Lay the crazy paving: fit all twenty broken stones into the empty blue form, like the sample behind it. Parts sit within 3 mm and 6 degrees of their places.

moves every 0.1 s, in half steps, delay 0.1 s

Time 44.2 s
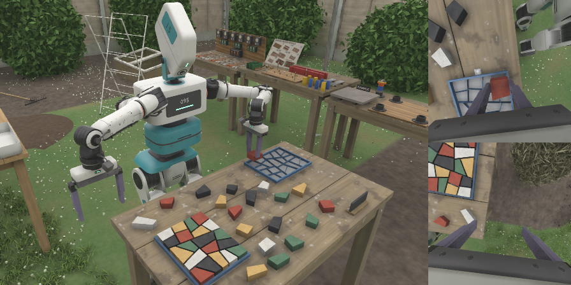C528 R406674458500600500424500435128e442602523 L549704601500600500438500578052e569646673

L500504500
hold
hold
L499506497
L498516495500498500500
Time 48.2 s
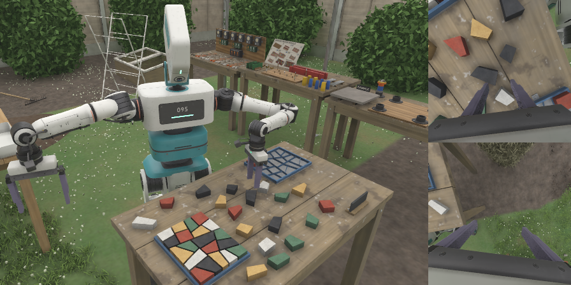C528 R357674462500600500406500466128e414602509 L543707543499600500468499595062e588647601

R504498500
L501500503
hold
hold
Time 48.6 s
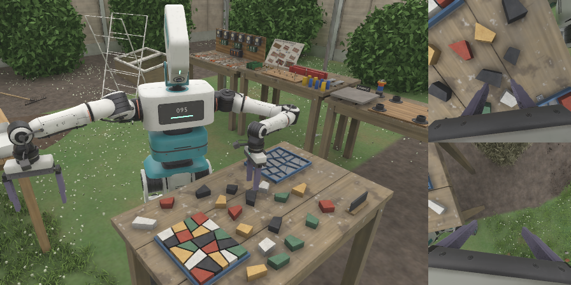C528 R354674463500600500405500469128e413602509 L541707539500600500471500596062e588647598

hold
L496500500500498500515
L477500497500492500500
L452500490500484500500
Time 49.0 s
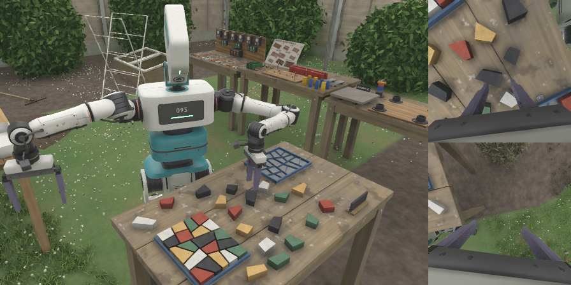C528 R354674463500600500405500469128e413602509 L541707539500600500471500596062e588647598

L420500483500472500500
L395500481500462500500
L381500479500456500500
L374500478500454500500
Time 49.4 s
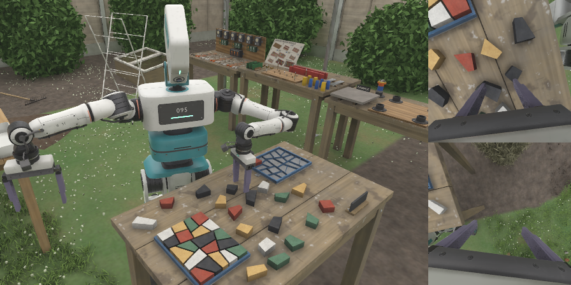C528 R354674463500600500405500469128e413602509 L525707536500600500453500588077e583650584

L371500477500454500500e423496390
L371500477499452502500e414482397
L372498477499452502500
L372500477501454503500e396486418
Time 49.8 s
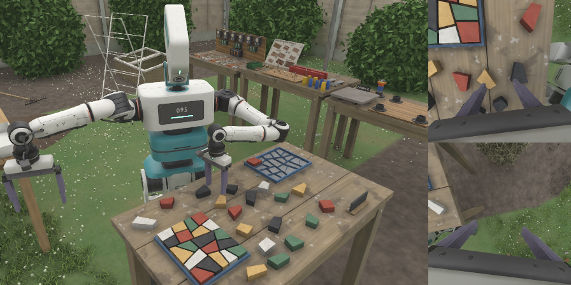C528 R354674463500600500405500469128e413602509 L497707531501600500425501567077e566651560

L371500475499454502500e394478428
L371500475499452502500
L374500478499454502500
L382502480499458502500
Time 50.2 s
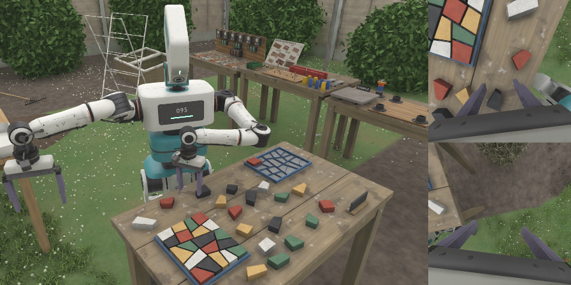C528 R354674463500600500405500469128e413602509 L470707526501600500407501537077e542648544

L406508481497466501500
L432516486499474502500
L465518491498486504500
L491518496
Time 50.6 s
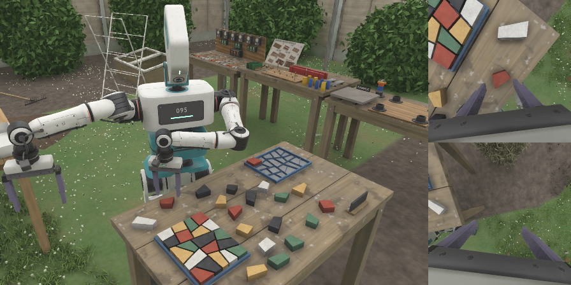C528 R354674463500600500405500469128e413602509 L450708523501600500401501513077e521649538

hold
L500504500
L500500500
hold
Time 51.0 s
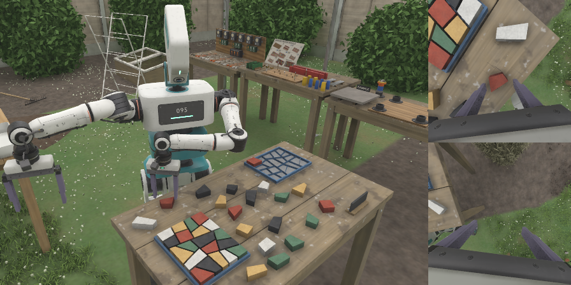C528 R354674463500600500405500469128e413602509 L447711522500600500400500510077e521650539

L500502500
L501512498
L501522498
L501522498
L501518498
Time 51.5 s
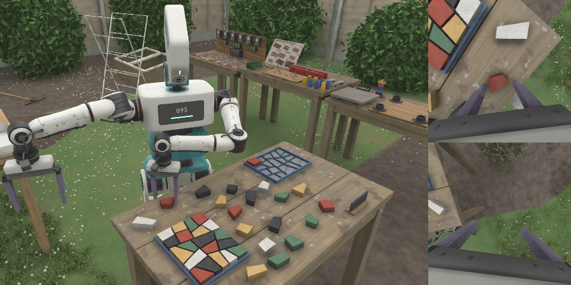C528 R354674463500600500405500469128e413602509 L448713522500600500400500510077e521651539

L500510500
hold
hold
hold
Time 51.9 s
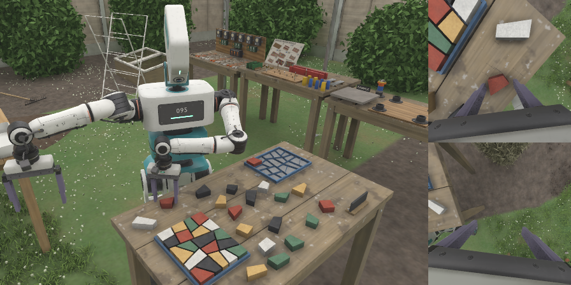C528 R354674463500600500405500469128e413602509 L448716522500600500400500510077e521652539

L500500500500500500460
L500500500500500500460
L500500500500500500460
hold
L500500500500500500460
L500500500500500500460
L500500500500502500490
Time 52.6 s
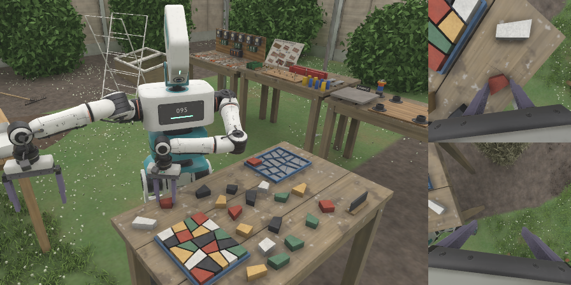C528 R354674463500600500405500469128e413602509 L448716522500600500400500510058e521652539

L500500500500502500490
L500486500500500500490
L500464500
L516444503500494500500
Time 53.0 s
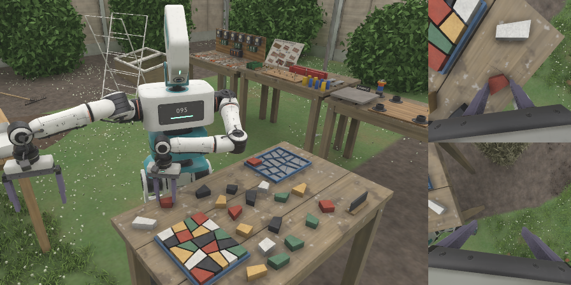C528 R354674463500600500405500469128e413602509 L448714522500600500401500510057e521652539

L545436506500486500500
L580446513500474500500e575462508
L609470521501464498500e608466523
L624488530503460499500
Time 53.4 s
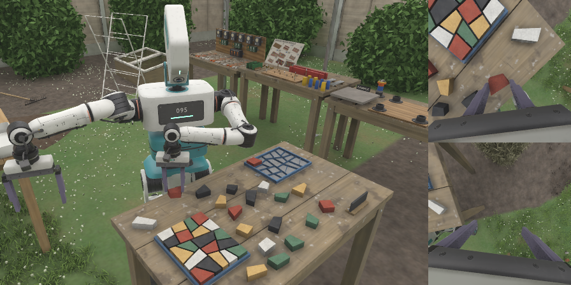C528 R354674463500600500405500469128e413602509 L460702524500600499400500496057e530645540

L629498534503460499500
L629500539503458499500
L627500544503458499500
L625500548501458498500
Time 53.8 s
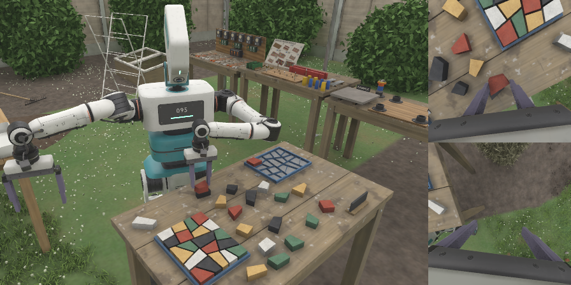C528 R354674463500600500405500469128e413602509 L488701531499600499406499466057e556644551

L624502551501458498500
L620502556503458499500
L618502560503458499500
L618500564501458498500
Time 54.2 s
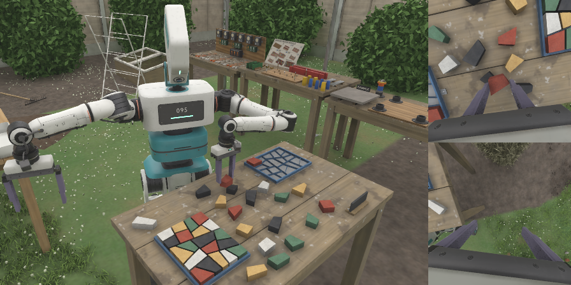C528 R354674463500600500405500469128e413602509 L514701543499600499421499438057e578644574

L616500570503458499500
L612500575503458499500
L608500577501458498500
L604500582501458498500
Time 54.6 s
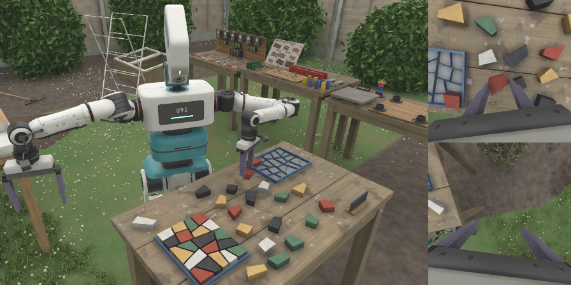C528 R354674463500600500405500469128e413602509 L539701558500600499445499417057e590641608

L600500587503458499500
L598500590503458499500
L597500592501458498500
L593498597501458498500e422460630
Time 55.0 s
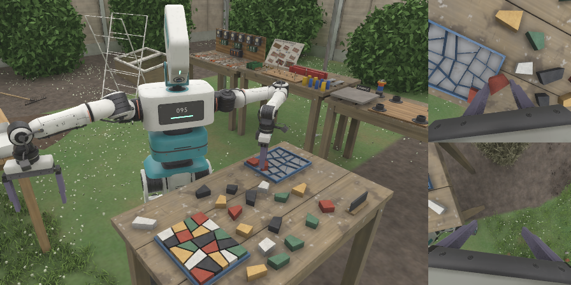C528 R354674463500600500405500469128e413602509 L558701574500600500470500405057e584632645

L590498600501458498500e416474614
L583500599500460500500
L579502600500460500500
L566504590503464499500
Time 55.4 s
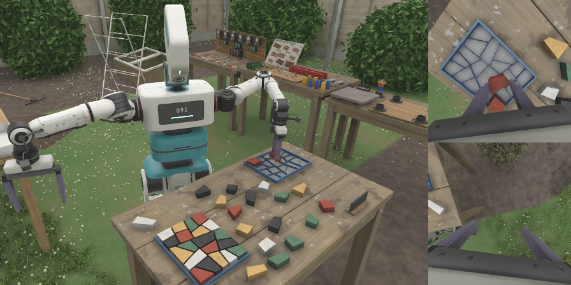C528 R354674463500600500405500469128e413602509 L579702598499600499504499400057e566625670

L550508570503474499500
L531514544501484498500e475500517
L512518518501492498500e490504509
L501512503e503506499
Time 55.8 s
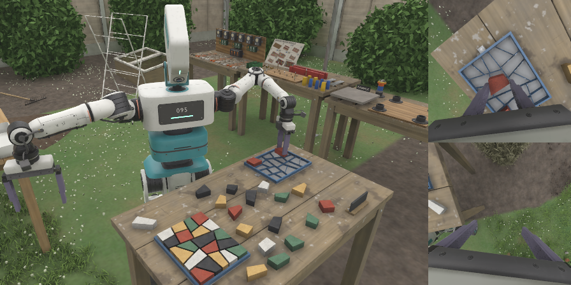C528 R354674463500600500405500469128e413602509 L588704611500600499522499402057e556623678

L498504499e503502497
hold
L500500500
hold
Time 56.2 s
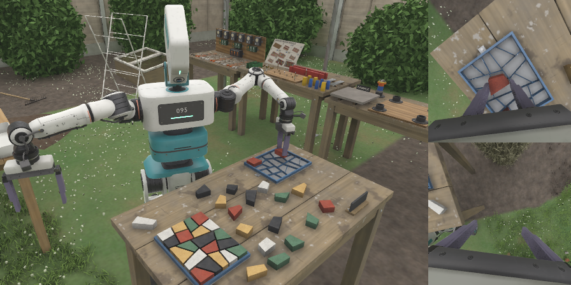C528 R354674463500600500405500469128e413602509 L588705611500600500522500402057e556623678

L500502500
L502510501
L502522501500502500500
L500538500
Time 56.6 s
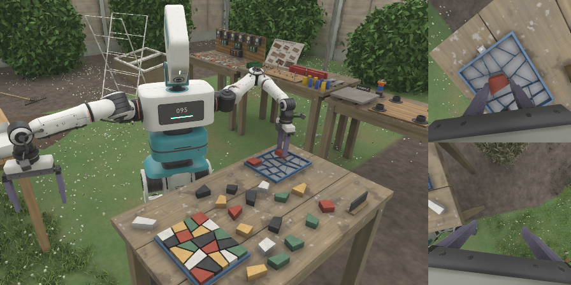C528 R354674463500600500405500469128e413602509 L588707611500600500522500402057e556623678

L500538500
L500526500
L500512500
L500504500
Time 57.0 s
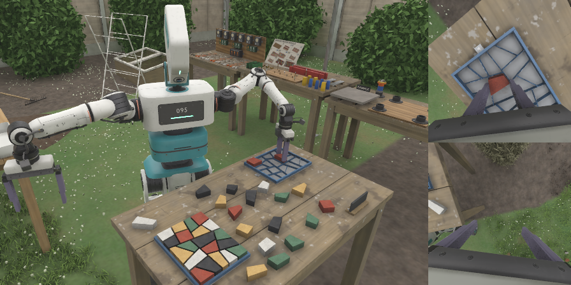C528 R354674463500600500405500469128e413602509 L588714611500600500521500402057e558624677

hold
hold
L500500500500500500510
hold
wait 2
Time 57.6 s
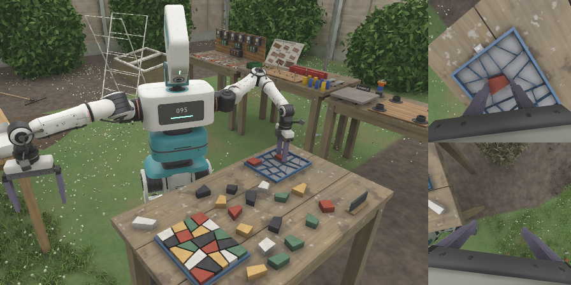C528 R354674463500600500405500469128e413602509 L588714611500600500521500402067e558624676

L500488496
L498468488
L494460458e522506485
L486470416500502500500e559518454
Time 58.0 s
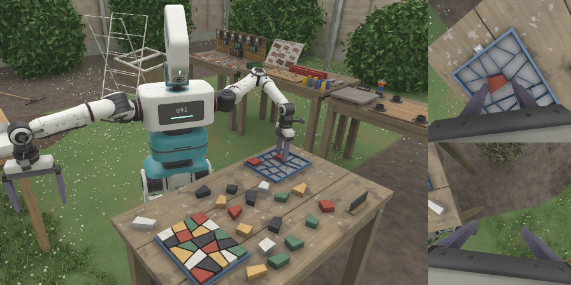C528 R354674463500600500405500469128e413602509 L588712611500600500521500402067e558623676

L484484382500504500500e586522422
L481494368500504500500e595526397
L478498364500504500500e589536386
L481498363500504500500
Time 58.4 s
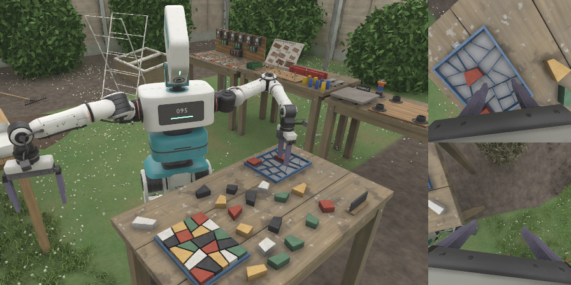C528 R354674463500600500405500469128e413602509 L585707588500600500519500402067e575628661

L480502365499504502500
L479502362
L480500365498504499500
L481502368
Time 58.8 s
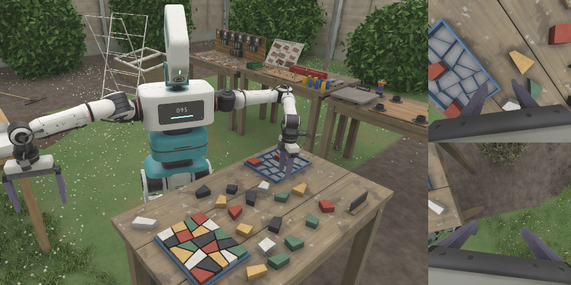C528 R354674463500600500405500469128e413602509 L581707558499600501517501401067e588636632

L483506384498504499500
L486512411498504499500e496514413
L491516446e495504450
L497518477
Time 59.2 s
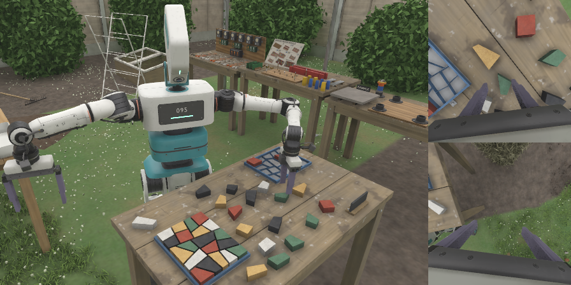C528 R354674463500600500405500469128e413602509 L577708533499600501514501401067e590642607

L501514494
L502506501
hold
hold
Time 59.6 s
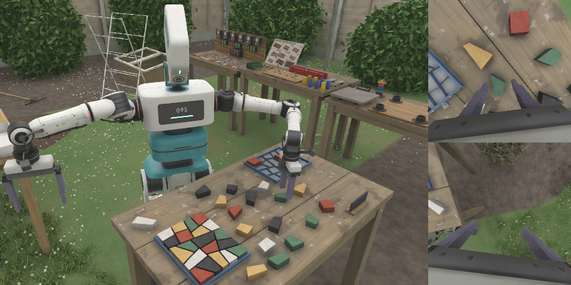C528 R354674463500600500405500469128e413602509 L577711530500600500514500401067e590642604

hold
L502512501500500500492
L503524503
L501524503
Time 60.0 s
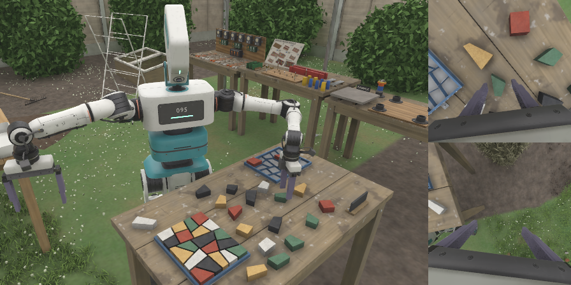C528 R354674463500600500405500469128e413602509 L577712530500600500514500401067e590643605

L500518500
L501510498
hold
hold
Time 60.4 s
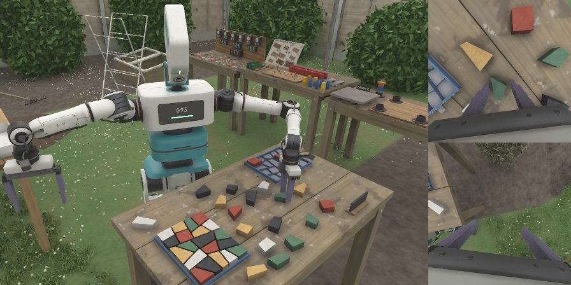C528 R354674463500600500405500469128e413602509 L577716531500600500514500401059e589644605

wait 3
L499500502500500500460
L499500502500500500460
L500500500500500500460
L500500500500500500460
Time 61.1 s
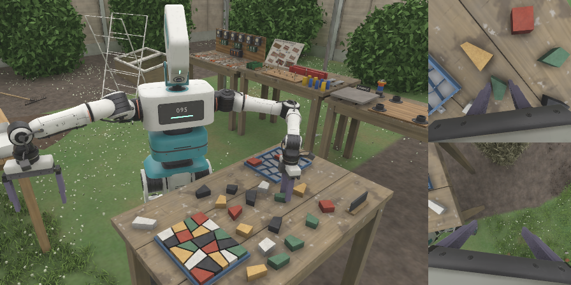C528 R354674463500600500405500469128e413602509 L577716531500600500514500401040e589644605

L500500500500500500490
L500500500500500500490
L500486500500500500490
L500464500
L503444514500516500500
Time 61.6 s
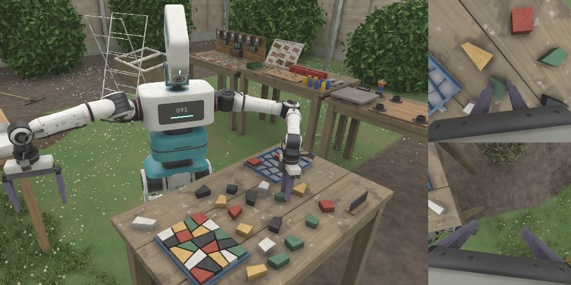C528 R354674463500600500405500469128e413602509 L577714531500600500514500401040e589643605

L507436540500542500500
L509446565500564500500
L511468581500580500500
L512488588502588501500
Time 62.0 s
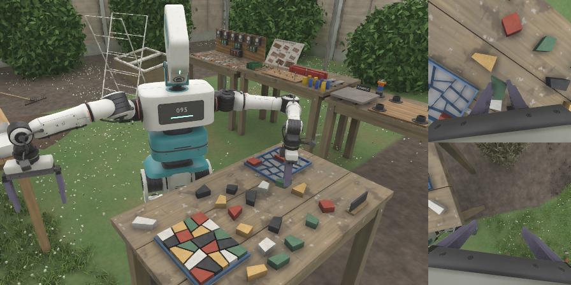C528 R354674463500600500405500469128e413602509 L579702541500600499478499402040e590639613

L513496591502590501500
L513498591502590501500
L513500591500590500500
L511500590500590500500
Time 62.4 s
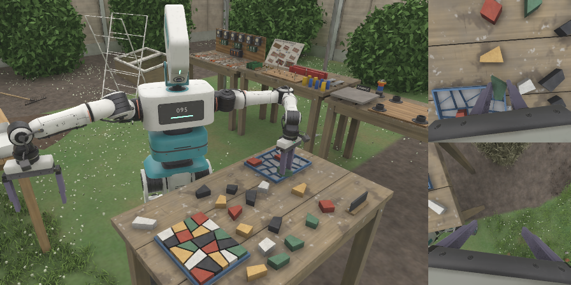C528 R354674463500600500405500469128e413602509 L581701561500600500422500437040e588635633

L511500590503590499500e465484592
L511500590503590499500e458488582
L513502586502588501500e453484578
L510506576502578501500e454484565
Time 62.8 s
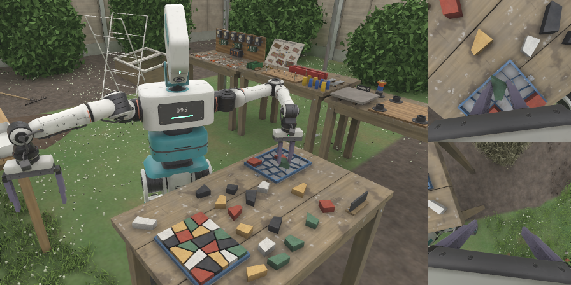C528 R354674463500600500405500469128e413602509 L584701580500600499400500500040e580631653

L509510560502562501500e462492551
L506512537502540501500e477494527
L504516515e492492508
L501514503e500500504
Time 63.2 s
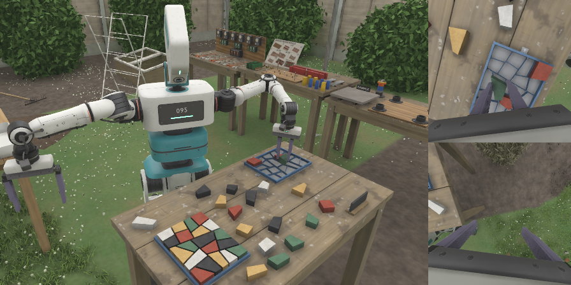C528 R354674463500600500405500469128e413602509 L586704591499600500407500538040e572628665

L500506500501500498500
hold
L500500500500500500500
hold
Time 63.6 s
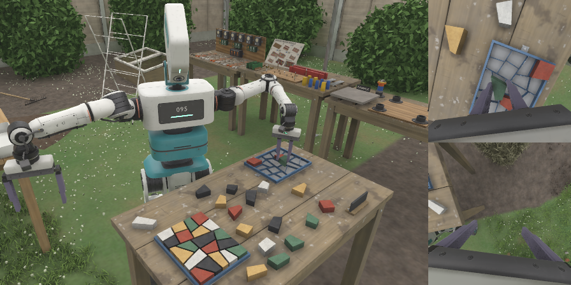C528 R354674463500600500405500469128e413602509 L586705591500600500408500538040e572628665

L500498500
L500502500
L498508499
L498522499
L498538499
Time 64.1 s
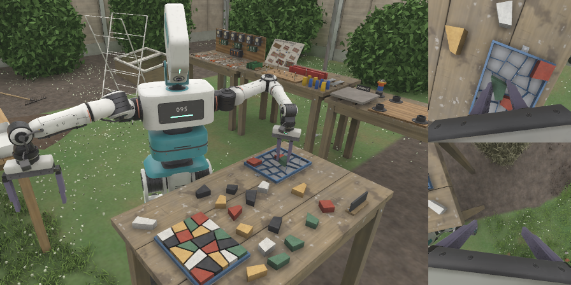C528 R354674463500600500405500469128e413602509 L586706591500600500407500538040e572628664

L499540502
L500528500
L500512500
hold
